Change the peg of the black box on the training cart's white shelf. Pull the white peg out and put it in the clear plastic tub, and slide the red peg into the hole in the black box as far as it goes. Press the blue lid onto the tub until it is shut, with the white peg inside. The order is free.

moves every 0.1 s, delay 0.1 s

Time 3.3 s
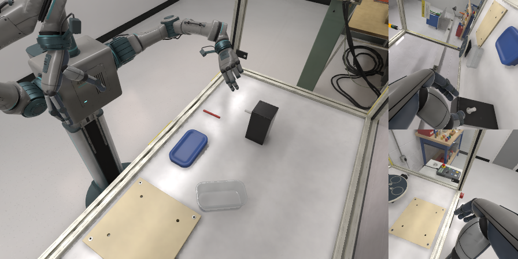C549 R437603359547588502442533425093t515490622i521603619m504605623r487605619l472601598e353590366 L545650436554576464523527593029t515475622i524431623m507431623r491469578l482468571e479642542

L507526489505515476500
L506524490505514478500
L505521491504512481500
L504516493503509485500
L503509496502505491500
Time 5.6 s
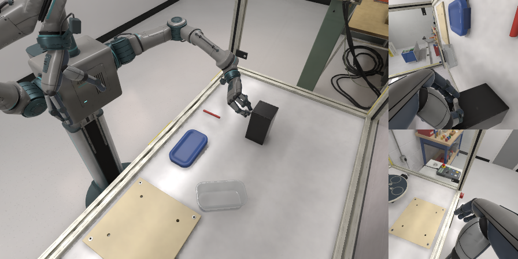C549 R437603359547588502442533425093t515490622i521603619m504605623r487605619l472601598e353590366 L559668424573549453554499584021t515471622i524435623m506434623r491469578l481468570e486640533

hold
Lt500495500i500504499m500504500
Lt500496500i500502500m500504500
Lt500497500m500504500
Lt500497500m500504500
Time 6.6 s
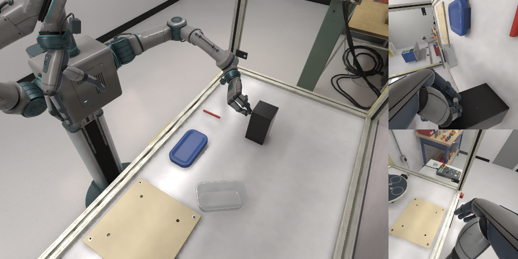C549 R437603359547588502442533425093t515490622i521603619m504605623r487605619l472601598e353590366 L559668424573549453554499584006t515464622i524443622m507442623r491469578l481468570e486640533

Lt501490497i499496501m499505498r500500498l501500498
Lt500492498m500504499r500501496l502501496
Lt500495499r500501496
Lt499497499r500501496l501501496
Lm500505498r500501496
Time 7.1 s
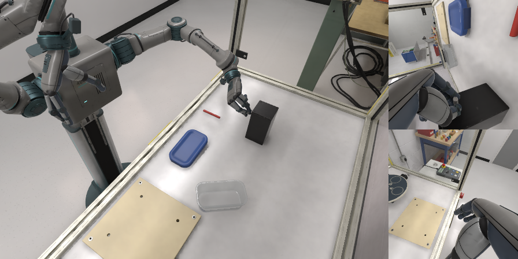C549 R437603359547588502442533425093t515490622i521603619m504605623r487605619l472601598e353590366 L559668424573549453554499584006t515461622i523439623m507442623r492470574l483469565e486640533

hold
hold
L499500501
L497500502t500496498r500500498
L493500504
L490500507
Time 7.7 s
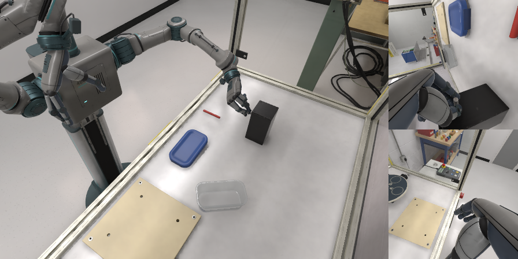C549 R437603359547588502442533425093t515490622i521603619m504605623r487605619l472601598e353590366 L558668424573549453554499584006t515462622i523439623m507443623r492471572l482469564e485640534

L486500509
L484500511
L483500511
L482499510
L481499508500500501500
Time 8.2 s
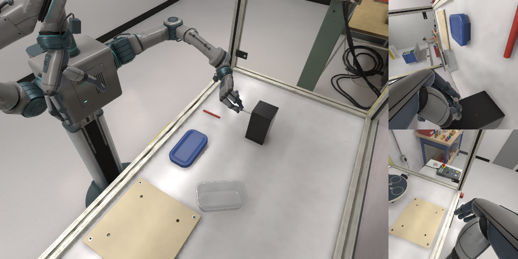C549 R437603359547588502442533425093t515490622i521603619m504605623r487605619l472601598e353590366 L550668430573549453554499584006t515462622i523439623m507443623r492471571l482469564e479644542

L479497503500499502500
L476494488501497504500t500498500i500501500m500501500l501499500
L474491473502495506500t500497500i500502500r500500498
L473489460503493508500l501500499
L473487451503492510500i500503499m500501499r500500498e525475468
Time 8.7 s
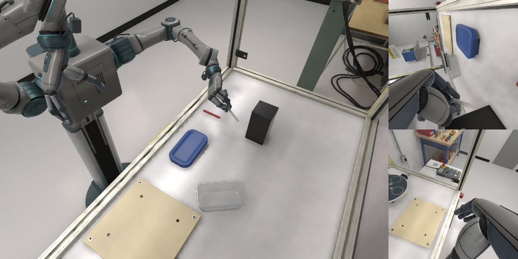C549 R437603359547588502442533425093t515490622i521603619m504605623r487605619l472601598e353590366 L537665424572555458549501587002t515459622i523439623m507446622r492470571l483469563e481642540

L473486447503492511500t500496499m500502499r500500498e527472458
L474487447503492510500r500500498
L476487446503491510500i499503500
L480489445503491510500t501495498i499504499r500500497l501500499
L487493444503491510500i499505499m499502499
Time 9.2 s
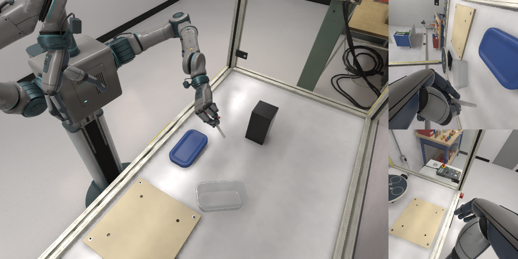C549 R437603359547588502442533425093t515490622i521603619m504605623r487605619l472601598e353590366 L523659395566571474534503594001t515459622i524439623m507447622r492471570l483469562e493624512

L493498442503491510500r500500496l501500498e505480435
L498501441503491510500e500488433
L502503441502491510500m500501500r499500497e495495432
L504503440502492510500t502495498e489501431
L504504441502492510500e484508430
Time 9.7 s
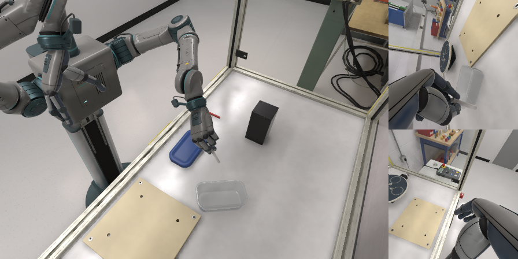C549 R437603359547588502442533425093t515490622i521603619m504605623r487605619l472601598e353590366 L520659364554583489517502598000t515458621i524439622m506448622r492471567l483470559e491618474

L504503448502492508500e479513435
L503503456501494507500
L503501471500496505500
L503501485500497502500
L502500495
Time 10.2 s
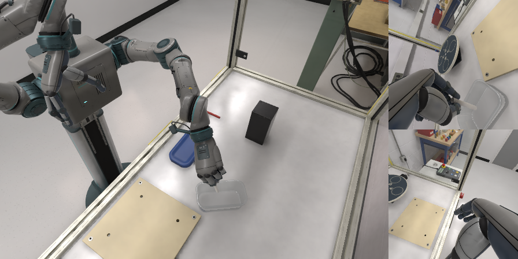C549 R437603359547588502442533425093t515490622i521603619m504605623r487605619l472601598e353590366 L520660341543590498506500600000t515458621i524439623m506448622r492471566l483470559e479625448

Lt501497499
Lt501499499i499503499m500499500r500500499l501499502
Lr500500501l501499503
L501501500r500500502
L501506500t501497500l501500503
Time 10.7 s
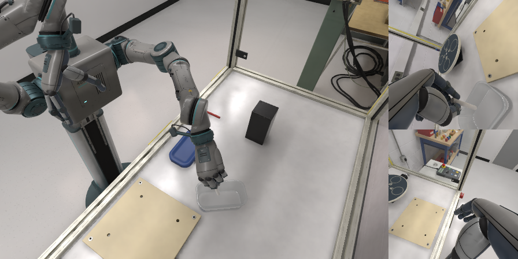C549 R437603359547588502442533425093t515490622i521603619m504605623r487605619l472601598e353590366 L520660340543590498506500600001t515459621i523439622m506447622r492471568l483469560e479625448

L501513501
L501524501
L501533501
L501533500
L500528500e505512501
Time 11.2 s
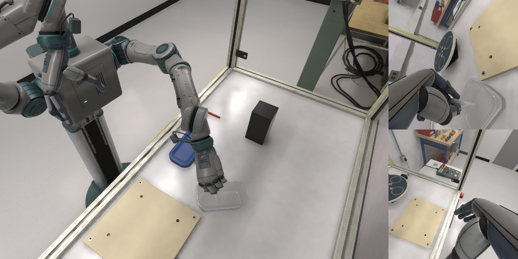C549 R437603359547588502442533425093t515490622i521603619m504605623r487605619l472601598e353590366 L520672341543590498506500600001t515459622i523439622m506447622r492471569l483469562e481629449

L499519500
L500511500
L501506500
Lt501497498r499500500
Lr499500499
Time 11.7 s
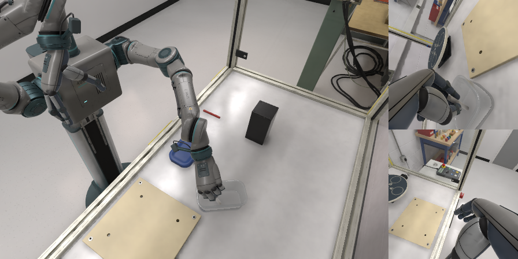C549 R437603359547588502442533425093t515490622i521603619m504605623r487605619l472601598e353590366 L520680340543590498506500600001t515459622i523439622m506447622r492471569l483469562e482631449

hold
Lt500498500r500500499
Lt500499500i500501500l501500500
Lt500501500i500499500m500499500r501500500l501500500
Lt500503500i500497500m500496500r499500500l501500500
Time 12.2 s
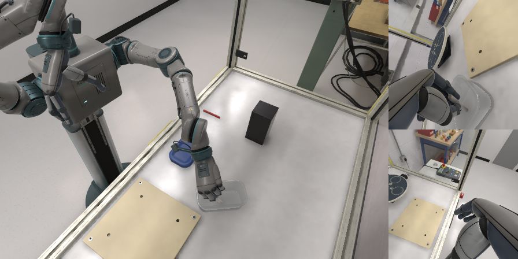C549 R437603359547588502442533425093t515490622i521603619m504605623r487605619l472601598e353590366 L521680340543590498506500600001t515459622i523439622m506447622r492471570l483469562e482631449

Lt500505500i500495500m500494500r499500500l500500501
Lt500511500i500489500m500487501r499499503l500500502
Lt500510500i500492500l500499504
Li500498500r500499503l500499505
Li500504500r500499503l500498504
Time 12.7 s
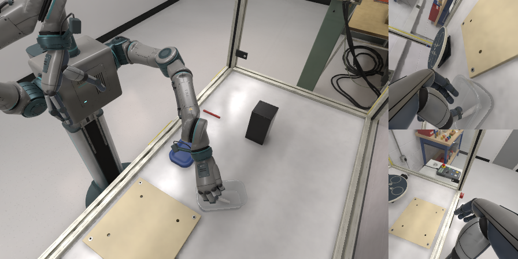C549 R437603359547588502442533425093t515490622i521603619m504605623r487605619l472601598e353590366 L521680340543590498506500600023t515470622i523429622m506434622r491470573l482469564e482631449

Lr500499503l500498504
L500499500r500499503l500499502
L499496502r500500502l500499502
L498492504
L496483507l500500502
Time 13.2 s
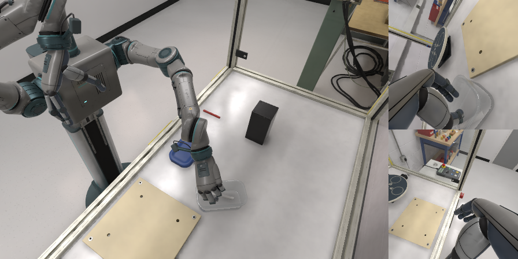C549 R437603359547588502442533425093t515490622i521603619m504605623r487605619l472601598e353590366 L520678341543590498506500600023t515471622i523433622m506433623r491469577l482468569e483630450

L494475509
L493471511
L493473511
L496480508
L497489504e502498505
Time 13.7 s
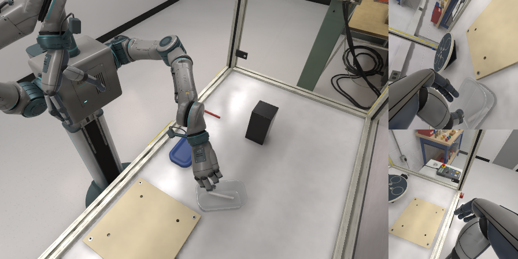C549 R437603359547588502442533425093t515490622i521603619m504605623r487605619l472601598e353590366 L517665346543590497506500600023t515471622i523433622m506433623r491469578l482468570e484621456

L499496502e502501502
hold
hold
hold
Li501499500
Lt500504501i500494501m500503499
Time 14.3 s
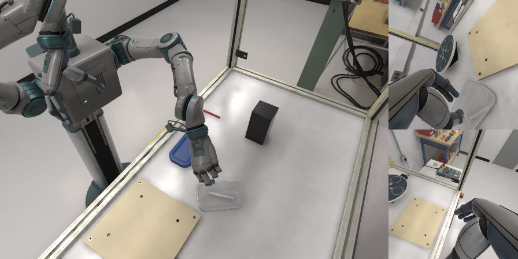C549 R437603359547588502442533425093t515490622i521603619m504605623r487605619l472601598e353590366 L517663347543590498506500600023t515471622i523433622m506433623r491469578l482468570e484621457

Lt499516503i498482501m499511495
Lt500529502i497471498m499524480
Lt500532500i494470496m500525471
Lt500525497i494480495m501518475
Lm501508485
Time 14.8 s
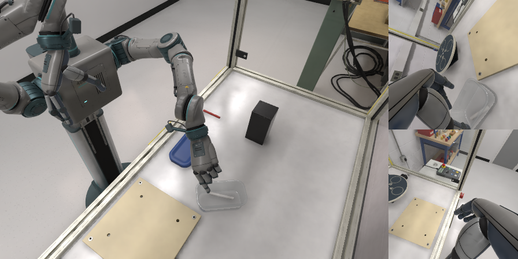C549 R437603359547588502442533425093t515490622i521603619m504605623r487605619l472601598e353590366 L517663347543590498506500600060t515505623i518400620m505460596r491469578l482468570e484621457

Lm501503493
Lt500502500m500502494
Lt500493500i499505501m500501496
L501500504500501501500t500486500i499511503
L502502510500502502500t500488500i499509503
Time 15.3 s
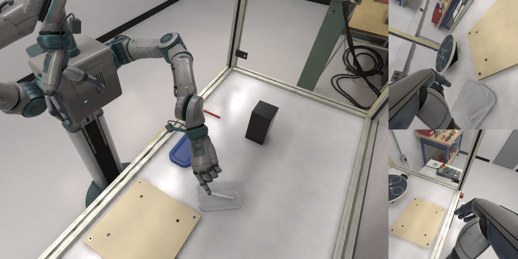C549 R437603359547588502442533425093t515490622i521603619m504605623r487605619l472601598e353590366 L517663348542590497506500600056t515504622i515402620m506464587r491469578l482468570e485621458

L504505522501503503500t501491498i500508502
L506508535502505504500t501490491i500509495
L509510546502507506500t500489486i500511488
L510512553502508507500t501489487i501512484e519512549
L510513555502509508500t501489490i502509487e516517550
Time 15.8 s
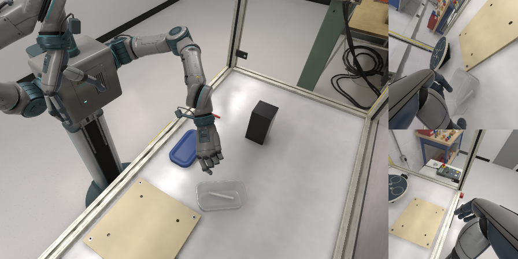C549 R437603359547588502442533425093t515490622i521603619m504605623r487605619l472601598e352590366 L520668367535594496517498599030t516486610i515418612m506464587r491469578l482468570e493624477

L510514556503509508500t502489494i502510493e511517548
L510513555503509508500t501489497i501510498e506516545
L510514556503509508500t500495499i500505500e503517543
L510513556503509508500t500496500i500505500e500516539
L510513556503509508500t500499500i500504500e498515535
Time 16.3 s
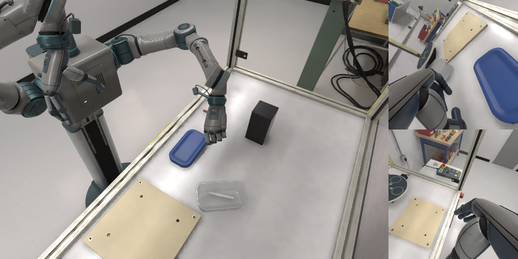C549 R437603359547588502442533425093t515490622i521603619m504605623r487605619l472601598e353590366 L525676398521598495533497594012t517474604i517429606m506464587r491469578l482468570e497633502

L511513556503508508500
L511514555503508508500i500501500
L510514556504509508500t500498499i501505498m500500499r500500499l501500500
L510514554504509508500t500499500i500501500m500499500r499500500l501500501
L509512547503508507500t500497499i501505498m500500499r500500499l501500500
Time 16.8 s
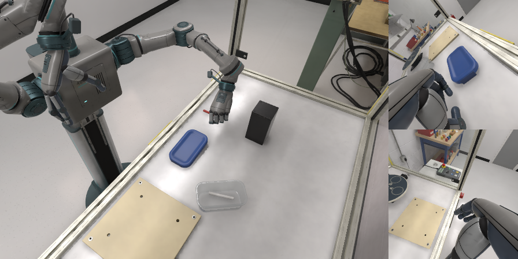C549 R437603359547588502442533425093t515490622i521603619m504605623r487605619l472601598e352590366 L531683428507600498549498587007t517471604i518435605m506464586r491469578l482468570e494638518

L508509539502506506500t501500500i499498500m500500501r500500501l500500501
L505506526502504504500t500501500i500498500r501500500
L503504515t500501500r500500499
L501502506501501501500r500500499
hold
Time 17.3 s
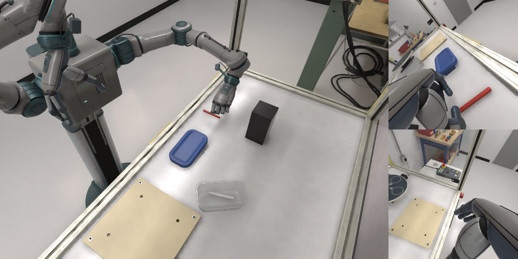C549 R437603359547588502442533425093t515490622i521603619m504605623r487605619l472601598e353590366 L533686441501600500554500584008t518472604i518433605m506464587r492469578l482468571e492640522

hold
L500504500
L500509500t500497499i500503499m500500498r500500499l501500499
L500515500t500500501i499500500m500500499r499500500l501500500
L500518499t500497499i500503499m500500499r500501499l501500499
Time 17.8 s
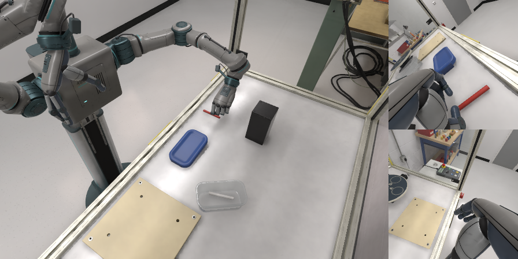C549 R437603359547588502442533425093t515490622i521603619m504605623r487605619l472601598e353590366 L533690441500600500555500584006t518470603i518434604m506464586r491469578l482468570e492641522

L500517499t500500501i500500501m500500501r500501500l500499501
L500514500r501500500e500507501
L500511501r500499500
L500507500t500501500
hold
